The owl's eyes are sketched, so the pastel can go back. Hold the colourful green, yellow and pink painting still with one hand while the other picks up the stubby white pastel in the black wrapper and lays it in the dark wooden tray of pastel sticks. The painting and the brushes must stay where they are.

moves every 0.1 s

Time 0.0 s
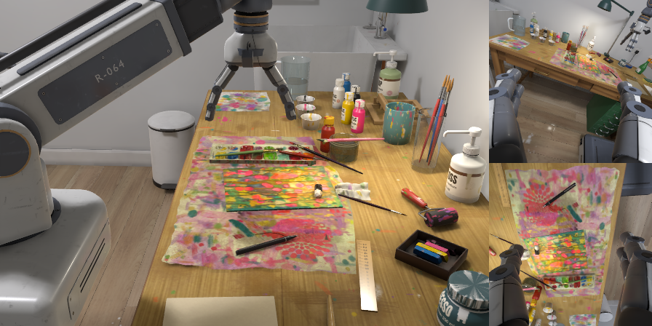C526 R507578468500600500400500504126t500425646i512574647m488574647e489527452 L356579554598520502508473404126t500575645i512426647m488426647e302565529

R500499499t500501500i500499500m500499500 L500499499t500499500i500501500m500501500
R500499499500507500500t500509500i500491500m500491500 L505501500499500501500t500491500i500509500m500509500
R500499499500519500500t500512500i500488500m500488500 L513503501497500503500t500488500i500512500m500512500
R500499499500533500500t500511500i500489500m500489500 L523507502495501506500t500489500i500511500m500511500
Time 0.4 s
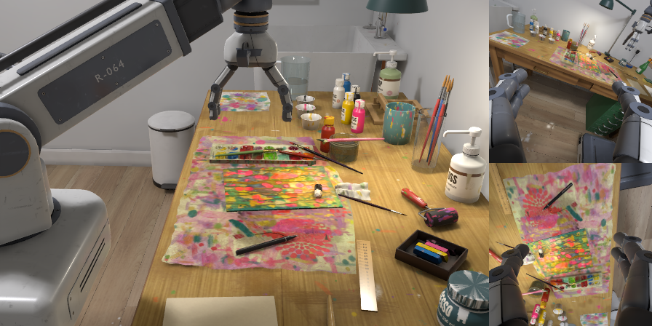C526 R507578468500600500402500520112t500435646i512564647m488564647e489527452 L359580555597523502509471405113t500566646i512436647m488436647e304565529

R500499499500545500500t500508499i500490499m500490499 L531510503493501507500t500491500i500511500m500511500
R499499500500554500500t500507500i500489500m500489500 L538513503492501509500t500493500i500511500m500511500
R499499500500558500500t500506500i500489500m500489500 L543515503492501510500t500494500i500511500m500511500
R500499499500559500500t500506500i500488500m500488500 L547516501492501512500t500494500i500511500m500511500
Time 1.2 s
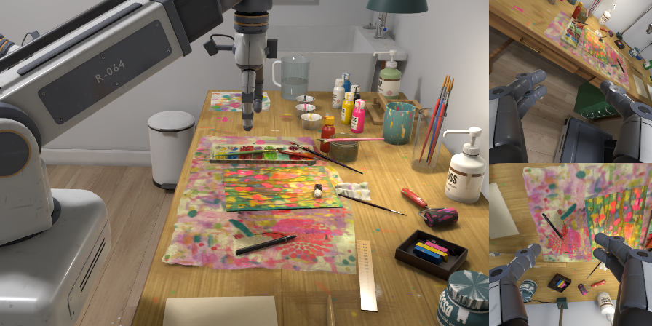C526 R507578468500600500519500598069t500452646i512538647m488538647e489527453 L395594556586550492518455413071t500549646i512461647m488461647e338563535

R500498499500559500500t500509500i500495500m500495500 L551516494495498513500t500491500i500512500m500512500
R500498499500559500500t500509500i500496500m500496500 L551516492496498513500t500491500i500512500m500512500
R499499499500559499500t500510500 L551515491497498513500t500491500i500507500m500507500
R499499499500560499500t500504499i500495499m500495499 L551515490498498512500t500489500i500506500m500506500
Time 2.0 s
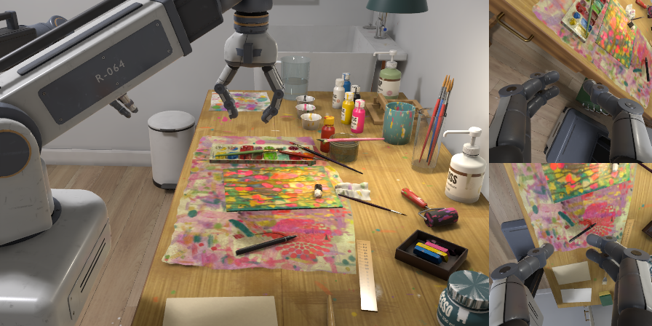C526 R507578468500600501597500477046t500467645i512531646m488531646e489527452 L436608548565576493538460417030t500525645i512479646m488479646e384561530

R499499500500545500500t500497501 L550510482503497510500t500498500
R506502505502534498500 L551509481504497509500
R516508512504524495500 L551508479505497508500
R525515519506518493500 L550507478506497507500
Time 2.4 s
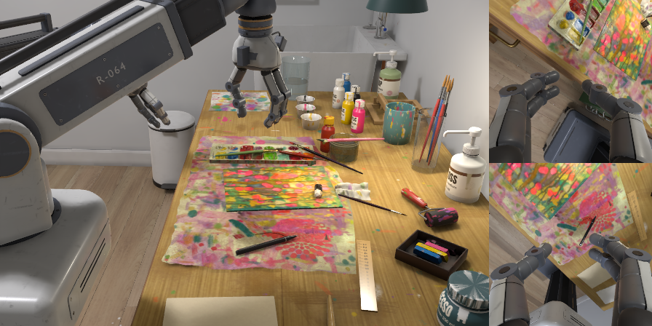C526 R511581471504600503578499437051t500466646i512533647m488533647e490528453 L456612541555583500546469417030t500524646i512477647m488477647e406561521

R529517523507516492500 L549506477507497506500
R530518524508517493500 L548505475507497505500
R530518524509517493500 L547505473507498504500
R530520524509518494500 L547504472508498503500
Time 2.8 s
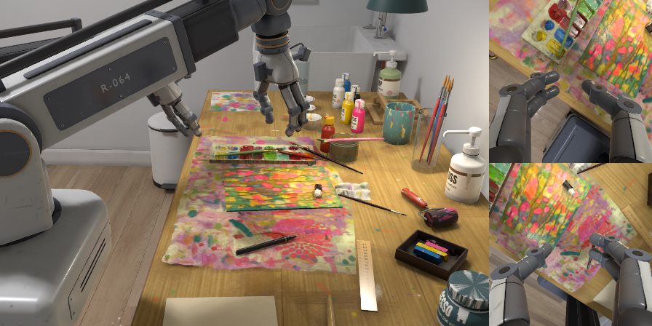C526 R523589481514598512561500421051t500466646i512533647m488533647e495534458 L475615531549587510550481416030t500524646i512477647m488477647e426561508

R529521523508519496500 L546503471508498502500
R528522522507519498500 L545503469508499501500
R527523522506519499500 L544503468508499500500
R525526520505520500500 L543503466508499499500
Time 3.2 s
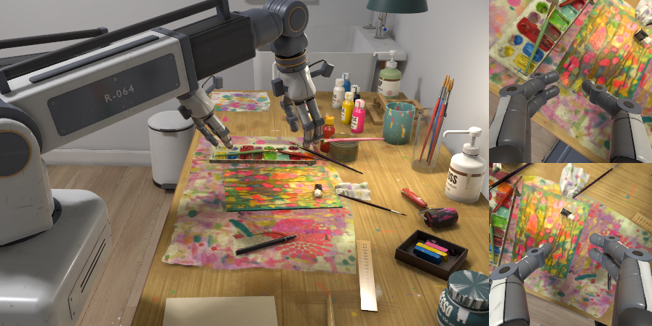C526 R535598491520597515538507408051t500466646i512533647m488533647e503542464 L494617520547586520552491415030t500524646i512477647m488477647e443563493

R523528519504520502500 L542504465508500498500
R520530516503519504500 L539506465507501497500
R518531515501519506500 L535509467506501497500
R514531512498518508500 L528512471505501497500
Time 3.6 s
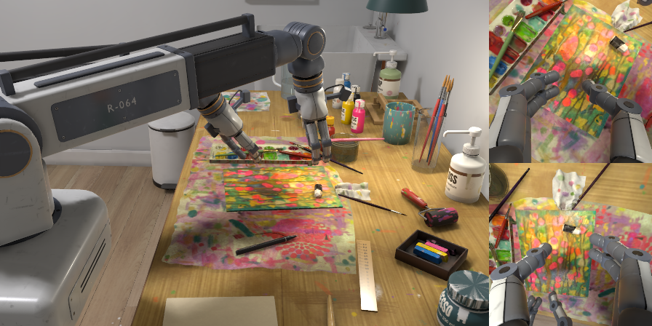C526 R543609497518597513514511402051t500466646i512533647m488533647e512552472 L508620508550583527552497414030t500524646i512477647m488477647e456567478

R511530509496517509500 L522515476505501498500
R507527506496514508500 L514516483
R504522504496512507500 L507516489502500499500
R502516502495509507500 L502511494
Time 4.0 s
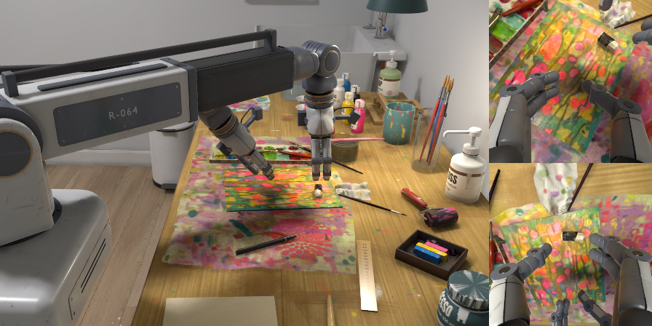C526 R546622500507600504491505401051t500466646i512533647m488533647e522561480 L515627501551580531551501414030t500524646i512477647m488477647e461574470

R501511501496507506500 L499506497
R500507500497504503500
hold
R499499499500500500500
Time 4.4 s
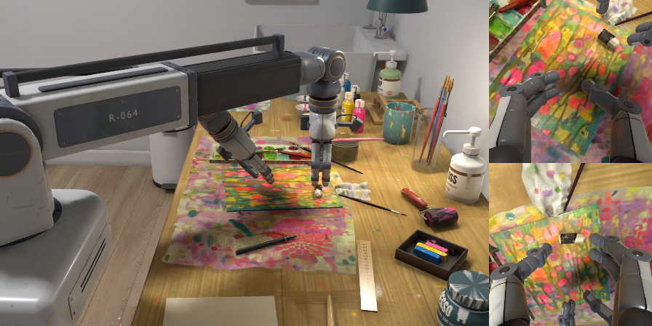C526 R546625500503600500486501401051t500466646i512533647m488533647e525564483 L515628501552580531551500414030t500524646i512477647m488477647e461576470

hold
hold
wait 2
R499497500 L499497499
R498496499
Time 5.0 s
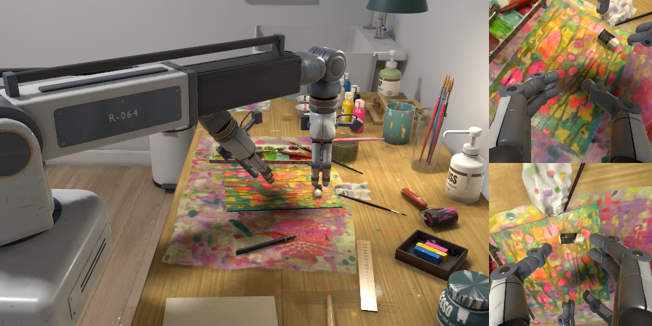C526 R546625500503600501486501401051t500466646i512533647m488533647e525564483 L515628501552580531551500414030t500524646i512477647m488477647e461576470

L499497499
hold
hold
R499499500 L499500499
R499505500500499500500 L500508497
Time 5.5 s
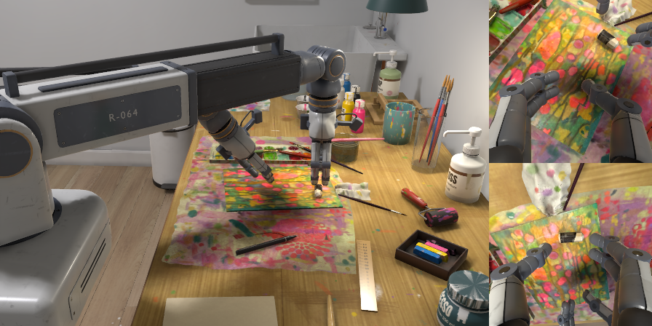C526 R546624500503600501486501401051t500466646i512533647m488533647e525563483 L515628500552580531551500414030t500524646i512477647m488477647e461576470

R498512501500498500500 L500515495499501499500
R498515500 L500516496
R498514500 L499511498
R499512499500500500500 L499506499
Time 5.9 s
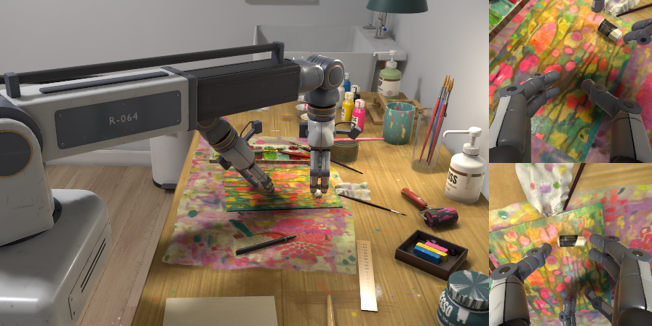C526 R546630500503600501488501401051t500466646i512533647m488533647e525568483 L515634499552580530550499414030t500524646i512477647m488477647e461581469

R499510500 L500502500
R499507500 L499501500
R499505500
R499502499 L499500499
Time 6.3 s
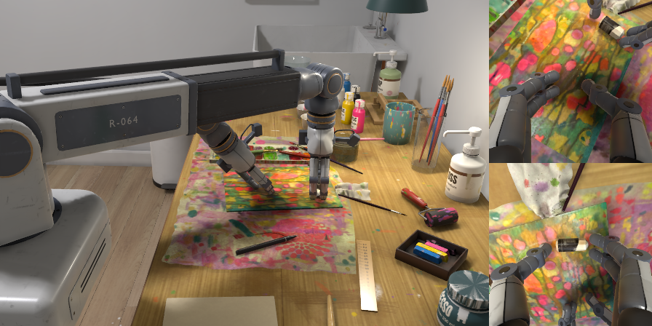C526 R546634500503600500488501401051t500466646i512533647m488533647e525571483 L515635499553580530550499414030t500524646i512477647m488477647e461582469

R500501499
hold
hold
hold
Rt500505500i500495500m500495500
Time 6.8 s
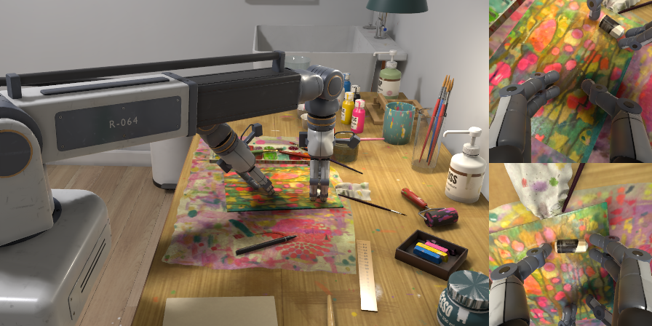C526 R546635500503600500488501401050t500466646i512533647m488533647e525572483 L515635499552580530550499414030t500524646i512477647m488478646e461582469

hold
R499498500t500505500i500495500m500495500
Rt500506500i500494500m500494500
Rt500506500i500494500m500494500 Lm500498501
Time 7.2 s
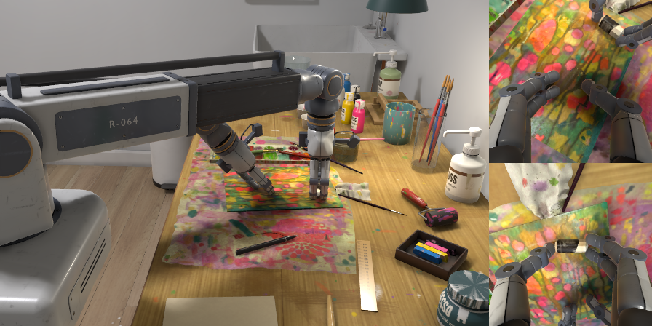C526 R546635500503600500488501401038t500472646i512528647m488527647e525572483 L515635499552580530550499413030t500524646i512477647m488478646e461582469

Rt500501500i500494500m500494500
Rt500502499i500498499m500498499
Rt500506498i500496499m500497499 Lm500498500
Rt500511497i500495498m500496498
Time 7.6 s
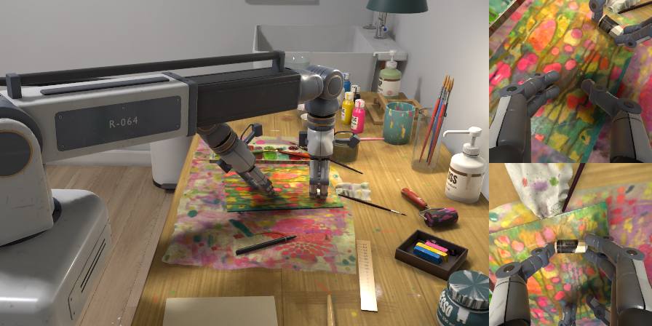C526 R546634500503600500488501401037t500472646i512526647m488526647e525572483 L515635499552580530550499413030t500524646i512477647m488477646e461582469

Rt500511497i500493498m500494498
hold
Ri500492498 Lm500499501
Rm500494499
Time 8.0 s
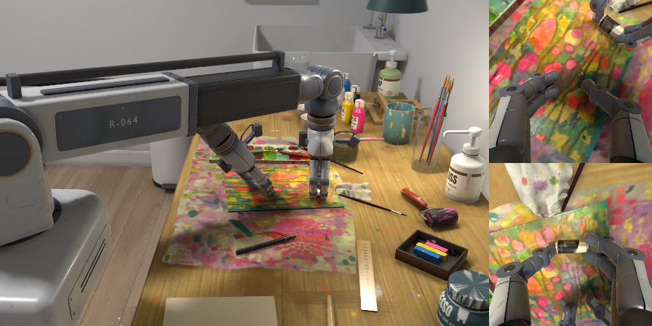C526 R546635500503600500488501401035t500474645i512527647m488525646e525572483 L515635499552580530550499414030t500524646i512477647m488477646e461582469

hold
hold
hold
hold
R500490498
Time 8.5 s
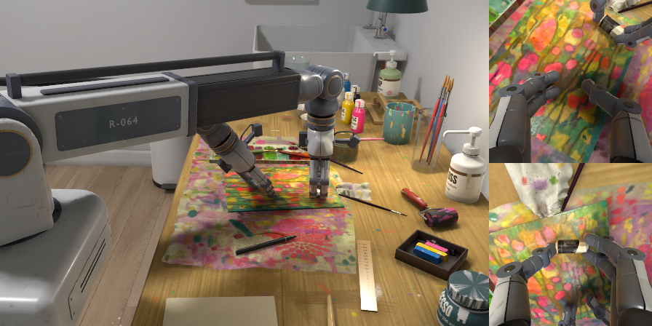C526 R546635500503600500488501401035t500474645i512527647m488524646e525572483 L515635499552580530550499414030t500524646i512477647m488477646e461582469

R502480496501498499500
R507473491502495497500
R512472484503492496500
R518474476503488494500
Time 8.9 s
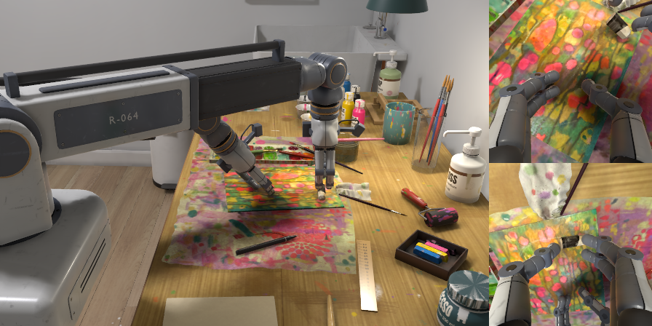C526 R548627498505600502492503400028t500478644i512523646m488522646e526565479 L515635499552580530550499414030t500524646i512477647m488477646e461582469

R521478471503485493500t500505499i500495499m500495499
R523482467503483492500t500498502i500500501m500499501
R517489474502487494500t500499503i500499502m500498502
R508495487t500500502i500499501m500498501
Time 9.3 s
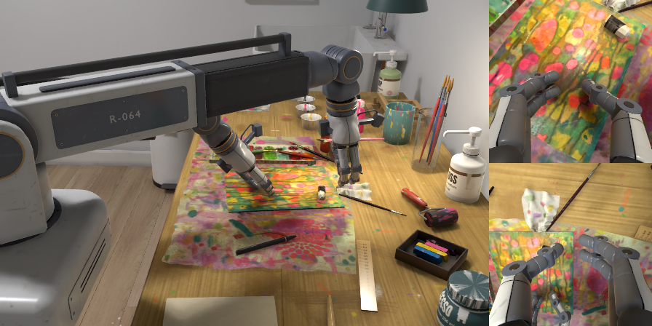C526 R557619485514599509515507401020t500481644i512519646m488519646e528560466 L515635499552580530550499414030t500524646i512477647m488477647e461582469

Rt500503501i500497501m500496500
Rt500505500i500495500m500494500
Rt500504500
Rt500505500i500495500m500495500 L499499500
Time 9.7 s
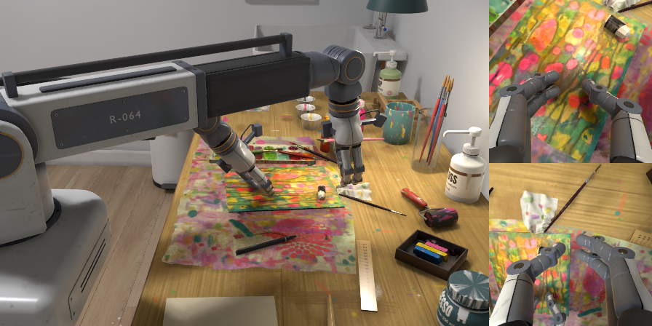C526 R558619485514599509516507402013t500485645i512516647m488514647e528560465 L515635499552580530550499414030t500524646i512477647m488477646e461582469

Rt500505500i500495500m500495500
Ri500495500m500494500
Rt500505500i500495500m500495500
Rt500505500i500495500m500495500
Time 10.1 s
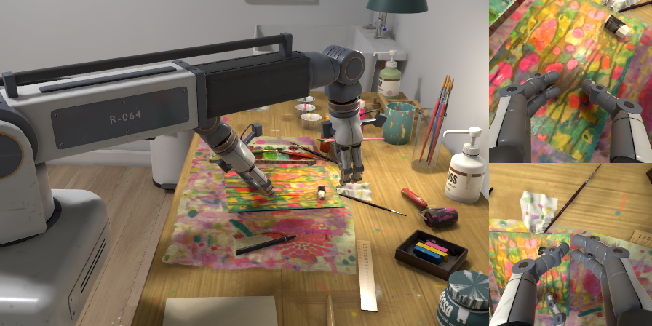C526 R558619485514599509516507401001t500490645i512510647m488508647e528560465 L515635499552580530550499414030t500524646i512477647m488477647e461582469

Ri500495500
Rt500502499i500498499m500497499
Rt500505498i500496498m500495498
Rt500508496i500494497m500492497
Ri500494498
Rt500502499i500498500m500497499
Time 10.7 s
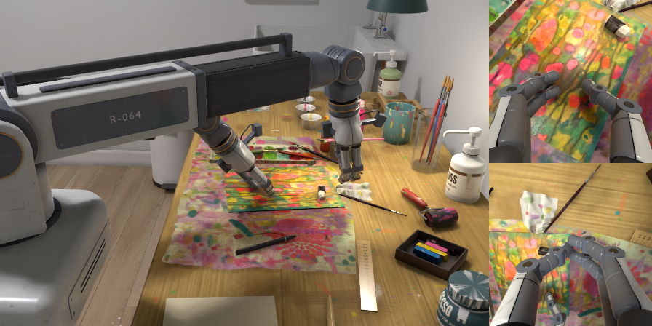C526 R558619485514599509516507401000t500495645i512504646m488503646e528560465 L515635499552580530550499414030t500524646i512477647m488477647e461582469

Rt500501500i500499500m500498499
hold
Rm500498499
hold
R498498501t500498500i500503500m500503500
R497498503500502501500t500485501i500515501m500516501
R495499506500503502500t500480501i500524501m500527501
R494500507499504502500t500474500i500524500m500523500 Lm500498501
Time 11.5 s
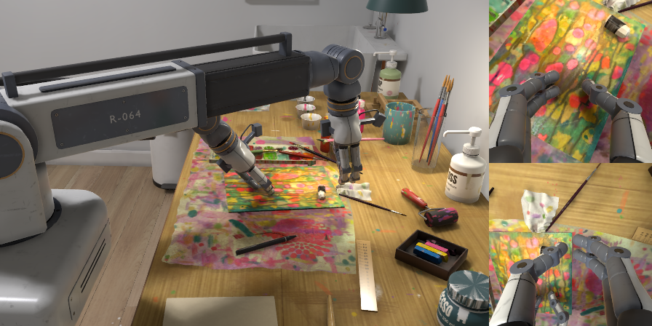C526 R557619486513599509514507401014t500484646i512515647m488515647e528560467 L515635499552580530550499414030t500524646i512477647m488477647e461582469

R493501509499505503500i500518500m500518500
R493501510499505503500m500509499
R492502511499506503500 L500499499m500499500
R491502512499506503500
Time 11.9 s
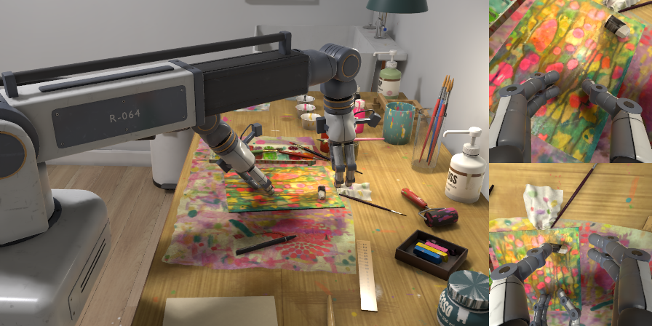C526 R554620490510599506506506400049t500466645i512532647m488532647e528560471 L515635499552580530550499414030t500524646i512477647m488477647e461582469

R490502512498507504500
R490502511498507503500m500501500
R491503510498506503500
R491503509499505502500 L499499500
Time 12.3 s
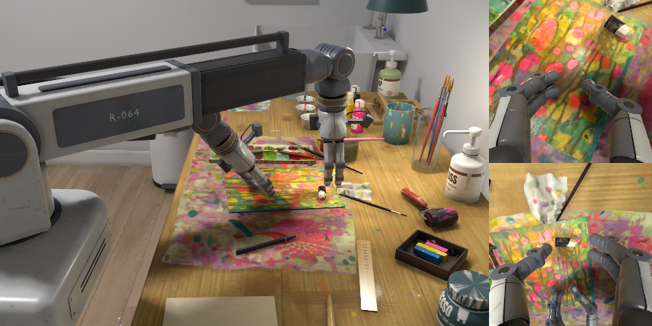C526 R551622495506600503497503400050t500466645i512533647m488533646e527561477 L515635499552580530550499414030t500524646i512477647m488477647e461582469

R493503508499505502500
R494503507499504502500
R495504506499503502500
R496504504499502501500 Lm500500501
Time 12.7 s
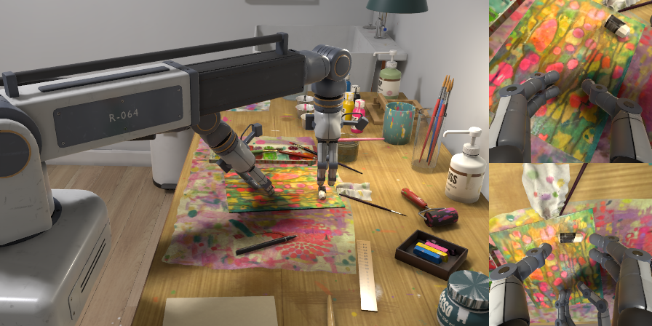C526 R548624498503600501491502400050t500466645i512533647m488533646e527563481 L515635499552580530550499414030t500524646i512477647m488477647e461582469

R497503502 Lm500500501
R498500500500501500500 Lm500499500
Lm500500499
hold
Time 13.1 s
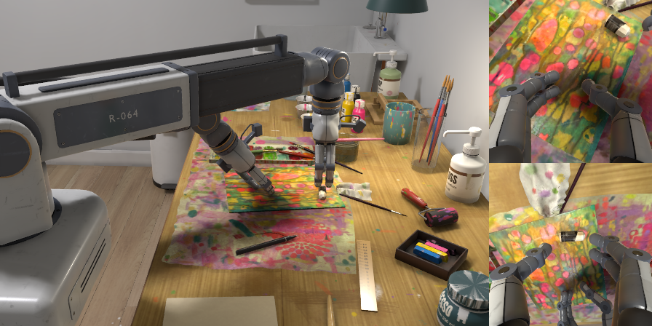C526 R548625498503600501490501401050t500466645i512533647m488533646e527564481 L515635499552580530550499414030t500524646i512477647m488477646e461582469

hold
Lm500499501
hold
hold
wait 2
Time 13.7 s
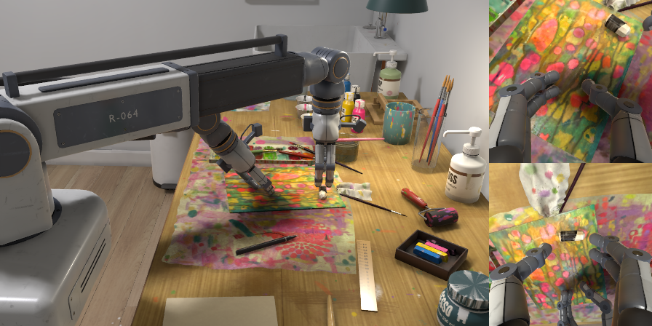C526 R548625498503600501490501401050t500466645i512533647m488533646e527564481 L515635499552580530550499414030t500524646i512477647m488477647e461582469

hold
hold
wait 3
R500505500
R501512499500499500500
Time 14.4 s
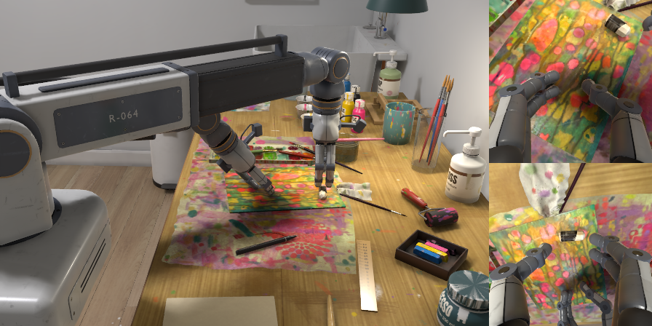C526 R548625498503600501490501401050t500466645i512533647m488533646e527564481 L515635499552580530550499414030t500524646i512477647m488477647e461582469

R501515499
R500514499
R499512500
R499510499
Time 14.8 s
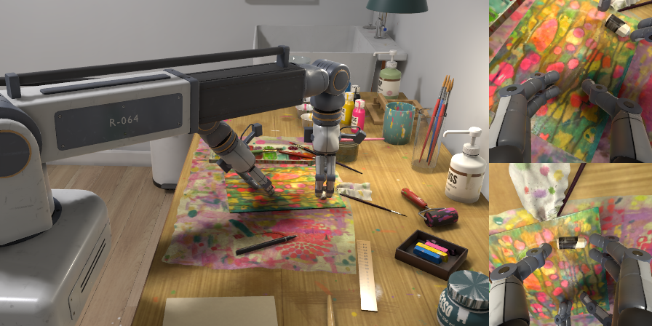C526 R548632498502600501490501400050t500466645i512533647m488533646e527570481 L515635499552580530550499414030t500524646i512477647m488477647e461582469

R499507499
R499504499
R499502500
R499501500
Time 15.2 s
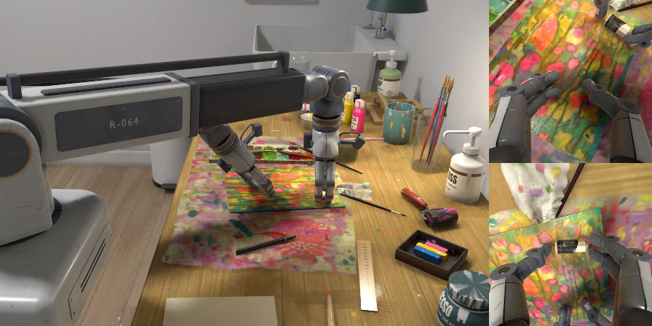C526 R548634498502600501490501400050t500466645i512533647m488533646e527572481 L515635499552580530550499414030t500524646i512477647m488477647e461582469

hold
hold
hold
hold
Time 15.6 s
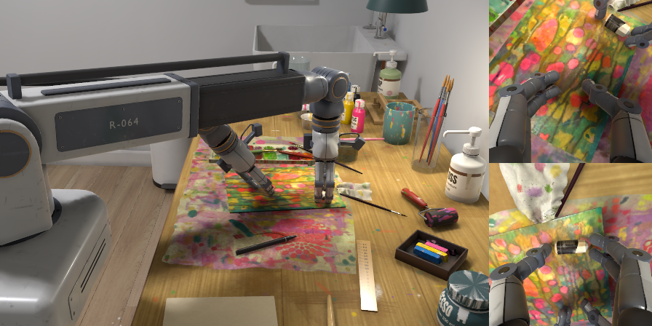C526 R548635498503600501490501400050t500466645i512533647m488533646e527572481 L515635499552580530550499414030t500524646i512477647m488477647e461582469

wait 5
Lm500499500
hold
hold
hold
hold
Rt500505500i500495500m500495500
hold
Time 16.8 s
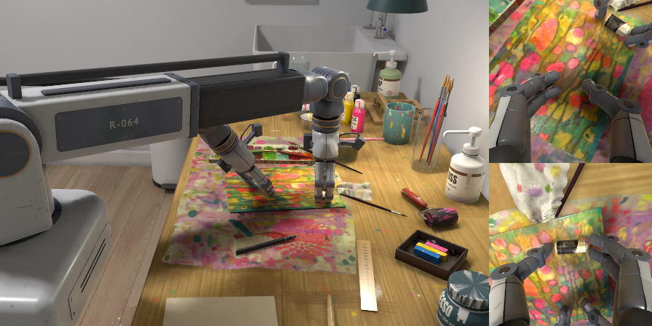C526 R548635498503600501490501400047t500468645i512531647m488532646e527572481 L515635499552580530550499414030t500524646i512477647m488477646e461582469

Rt500505500i500495500
Rt500505500i500495500m500495500
Rt500505500i500495500m500495500
Rt500500501i500495500m500495500
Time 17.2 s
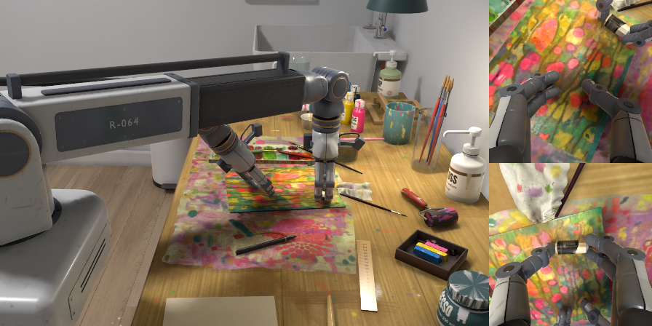C526 R548635498503600501490501400038t500472646i512527647m488527647e527572481 L515635499552580530550499414030t500524646i512477647m488477646e461582469

Rt500501500i500499500m500499500
Rt500505498i500497499m500498499
Rt500510497i500495498m500496499
Rt500510497i500494498m500494498
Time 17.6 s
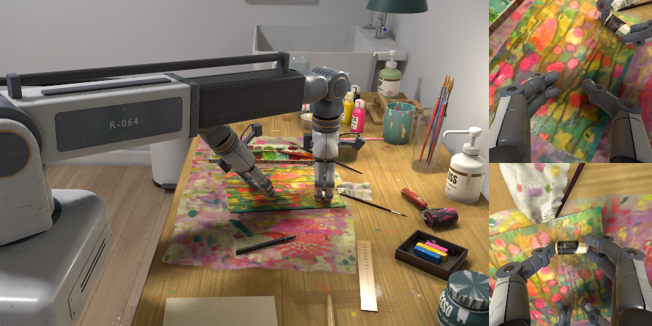C526 R548635498503600501490501400036t500473645i512526647m488527647e527572481 L515635499552580530550499414030t500524646i512477647m488477646e461582469

Ri500493498m500493498
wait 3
Lm500500501
hold
hold
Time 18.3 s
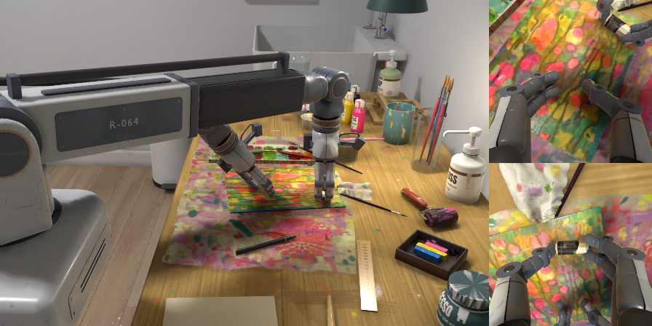C526 R548635498503600501490501400035t500473645i512526646m488526646e527572481 L515635499552580530550499414030t500524646i512477647m488477647e461582469

Lm500500499
hold
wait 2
Lm500499501
hold
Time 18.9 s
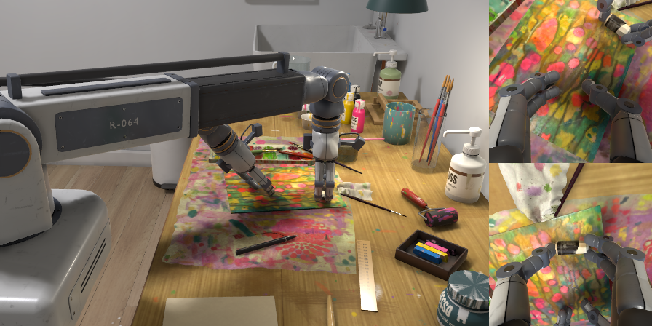C526 R548635498503600501490501400035t500473645i512526646m488526646e527572481 L515635499552580530550499414030t500524646i512477647m488477646e461582469

hold
hold
hold
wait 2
R499495500
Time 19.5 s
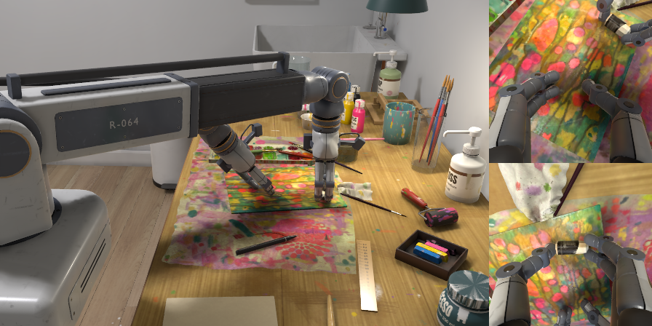C526 R548635498503600501490501400035t500473645i512526646m488526646e527572481 L515635499552580530550499414030t500524646i512477647m488477647e461582469

R500490499
R501484497500499499500
R504481494501497498500
R507478490502494496500
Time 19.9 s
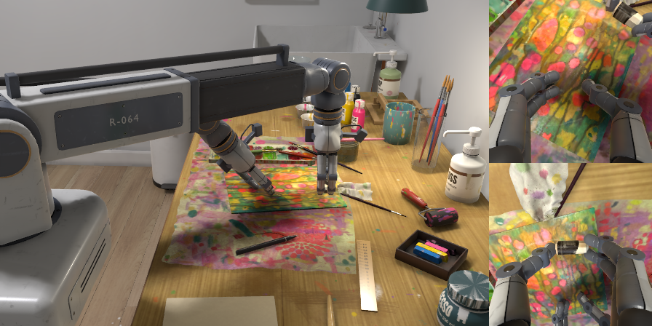C526 R549629497504600502493502400035t500473645i512526646m488526646e527568480 L515635499552580530550499414030t500524646i512477647m488477647e461582469

R511476485502492496500
R515477479503490495500
R518480474503487494500
R520483470503485492500
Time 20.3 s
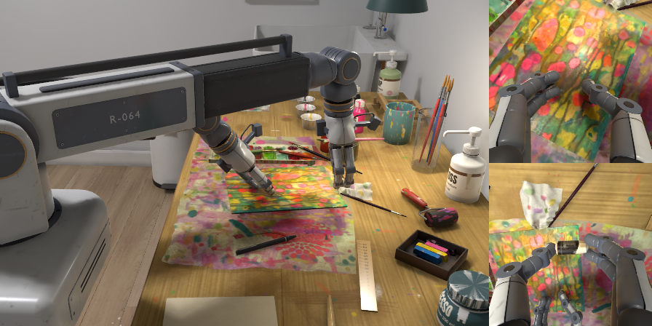C526 R556621488511599507509506401035t500473645i512526646m488526646e528561471 L515635499552580530550499414030t500524646i512477647m488477647e461582469

R522486467502483491500
R523489464501482491500
R523491462500481491500
R523493460499481492500
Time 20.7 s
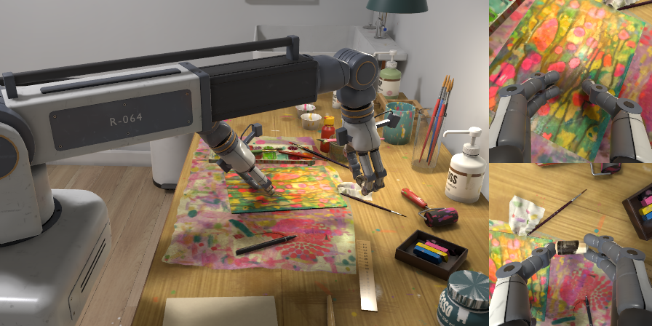C526 R566617474520597512534505406035t500473645i512526646m488526646e531559456 L515635499552580530550499414030t500524646i512477647m488477647e461582469

R523494459498481492500
R523496459497482492500
R522497459497482492500
R521499458496482493500
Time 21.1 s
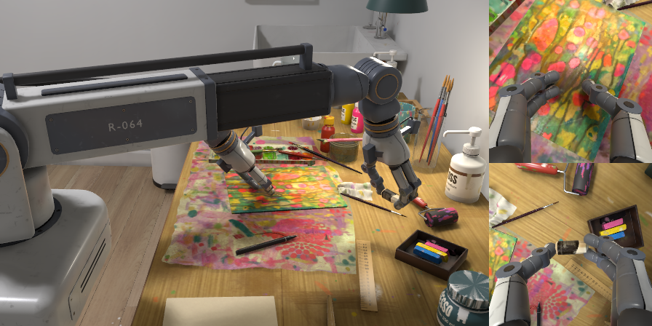C526 R576616458527595515557497418035t500473645i512526646m488526646e535559441 L515635499552580530550499413030t500524646i512477647m488477647e461582469

R520501458495482494500
R518504461495483495500
R516506465496485495500
R513509469496487496500
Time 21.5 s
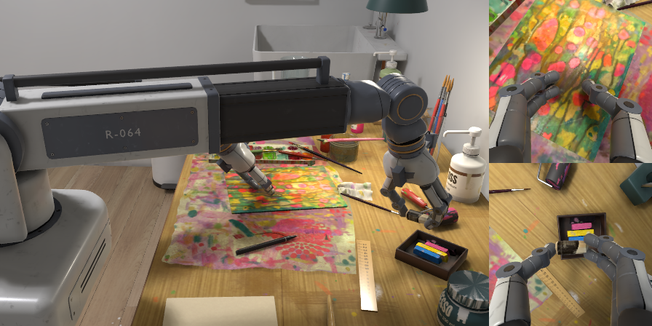C526 R583618445530594516572489431035t500473645i512526646m488526646e540561428 L515635499552580530550499414030t500524646i512477647m488477647e461582469

R510513474496489497500
R507516482497492499500
R504516489499495500500
R501510495
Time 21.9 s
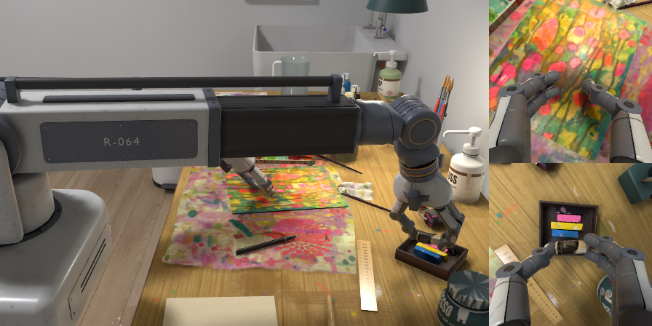C526 R586625436530594516580485441035t500473645i512526646m488526646e543566421 L515635499552580530550499414030t500524646i512477647m488477647e461582469

hold
R499498500
hold
hold
hold
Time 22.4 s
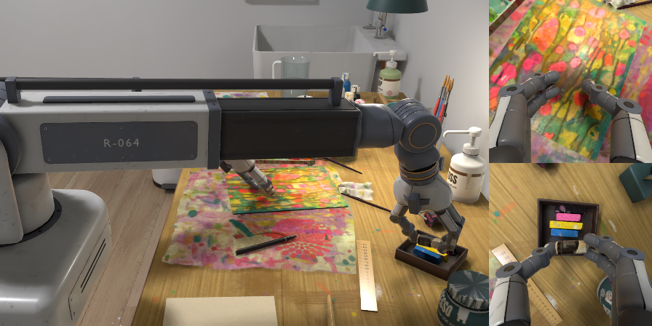C526 R586626436530594516579485441035t500473645i512526646m488526646e543567421 L515635499552580530550499414030t500524646i512477647m488477647e461582469

hold
hold
hold
hold
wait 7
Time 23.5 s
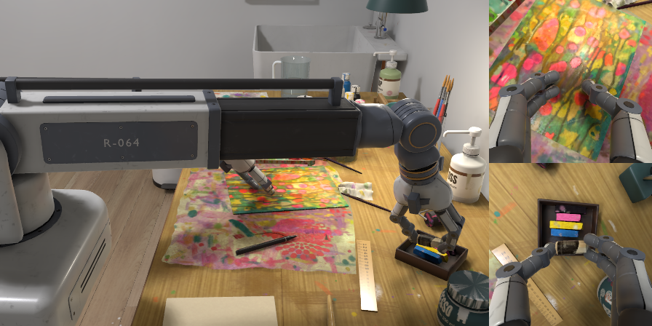C526 R586625436530594516579485441035t500473645i512526646m488526646e543567421 L515635499552580530550499414030t500524646i512477647m488477647e461582469

hold
hold
hold
hold
hold
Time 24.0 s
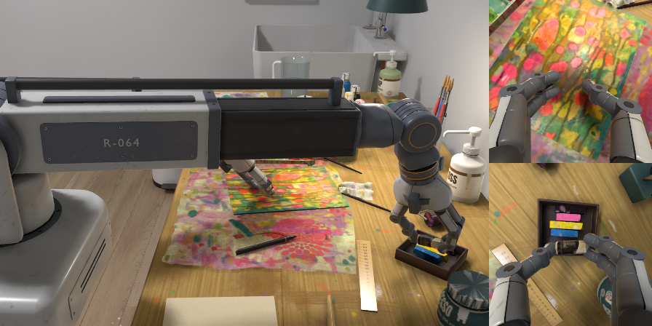C526 R586625436530594516579485441035t500473645i512526646m488526646e543567421 L515635499552580530550499414030t500524646i512477647m488477647e461582469

R499504501
R499509502
R500512501
R500510500
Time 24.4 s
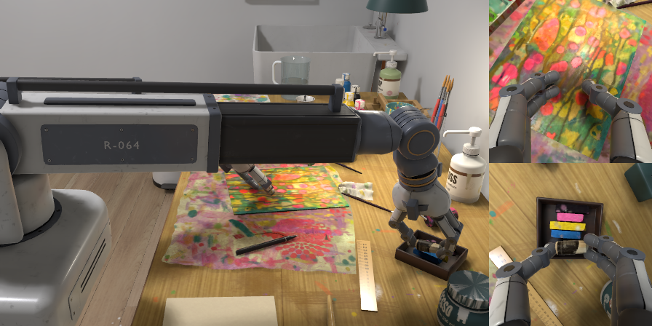C526 R587629437530594516579485441035t500473645i512526646m488526646e543570421 L515635499552580530550499414030t500524646i512477647m488477647e461582469

R499508500500500499500
R499506500
R499505500
R499503499
